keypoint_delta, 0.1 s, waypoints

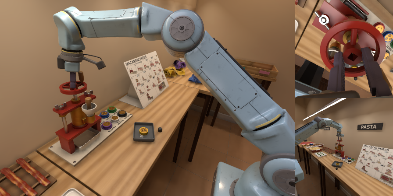R -247 243 508, -12 99 -5, -33 0 94, 24. Base. Camera 528, 3 48 87, 100 -7 0

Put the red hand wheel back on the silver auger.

R500510500492500523508500477 B500500500
